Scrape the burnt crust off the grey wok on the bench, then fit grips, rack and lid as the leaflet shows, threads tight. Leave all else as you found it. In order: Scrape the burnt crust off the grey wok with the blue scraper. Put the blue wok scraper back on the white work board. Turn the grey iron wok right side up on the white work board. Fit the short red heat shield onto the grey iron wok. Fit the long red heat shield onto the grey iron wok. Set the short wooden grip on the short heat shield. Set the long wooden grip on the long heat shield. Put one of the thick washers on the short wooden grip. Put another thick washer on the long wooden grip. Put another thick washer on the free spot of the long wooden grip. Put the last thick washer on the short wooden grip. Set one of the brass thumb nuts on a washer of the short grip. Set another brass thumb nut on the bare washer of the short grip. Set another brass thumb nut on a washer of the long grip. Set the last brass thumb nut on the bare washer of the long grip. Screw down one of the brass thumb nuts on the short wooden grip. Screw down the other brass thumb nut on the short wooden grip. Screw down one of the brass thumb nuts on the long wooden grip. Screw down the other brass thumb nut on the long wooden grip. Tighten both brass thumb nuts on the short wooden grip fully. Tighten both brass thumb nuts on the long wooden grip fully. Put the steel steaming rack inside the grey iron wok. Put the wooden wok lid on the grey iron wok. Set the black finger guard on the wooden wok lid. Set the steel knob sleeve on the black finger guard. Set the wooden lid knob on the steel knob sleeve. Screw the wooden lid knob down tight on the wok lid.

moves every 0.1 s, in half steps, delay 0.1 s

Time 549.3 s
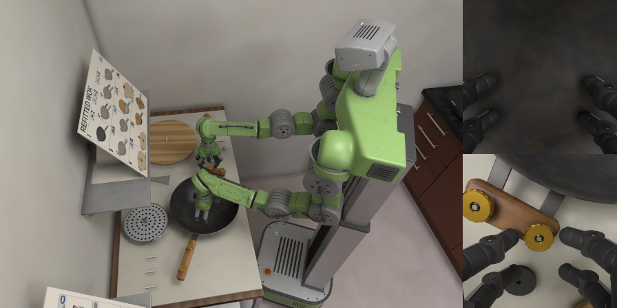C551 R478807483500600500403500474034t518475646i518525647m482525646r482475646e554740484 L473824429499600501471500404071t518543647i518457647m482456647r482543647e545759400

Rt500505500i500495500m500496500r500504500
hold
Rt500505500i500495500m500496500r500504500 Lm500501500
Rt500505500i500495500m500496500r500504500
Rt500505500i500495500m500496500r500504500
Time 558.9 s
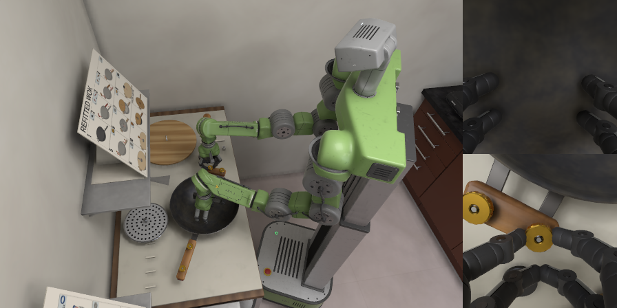C551 R478807483500600500403500476016t518483646i518516647m482505645r482495645e554740484 L473824429499600500471500404070t518543647i518457646m482457647r482543647e545759400

R500500500499510499500
R500500500499520499500 Lr500496500
R503500500500528500500
R504500501500532500500
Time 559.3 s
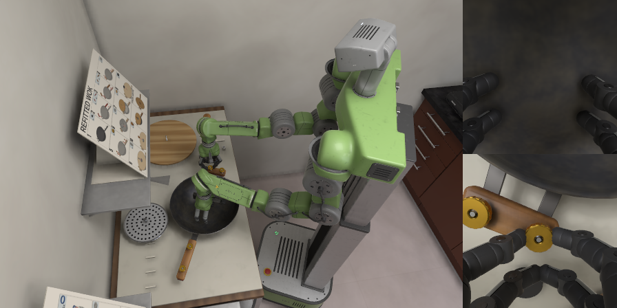C551 R478807483500600500401500489016t518483646i518516646m482505645r482495645e555740484 L473824429499600501471500404070t518543647i518457646m482457647r482543646e545759400

R503500500500532500500
R503500500500534500500
R504500498500532500500
R503500500500526500500 Li500503501
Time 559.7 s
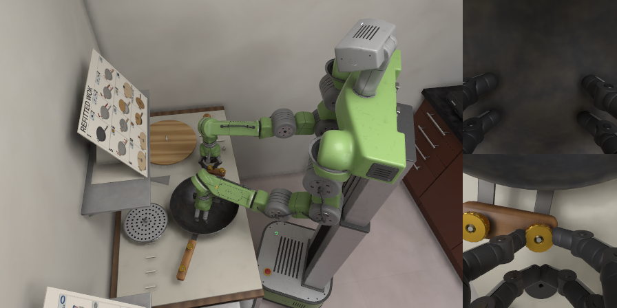C551 R479807483500600500400500509016t518483646i518516646m482505645r482495645e555739484 L473824429499600501471501404071t518543647i518457646m482457647r482543646e545759400

R501500499501516499500
R500500500501512499500 Lr500496501
R500500500500512500500
R500500500500512500500 Lm500501500
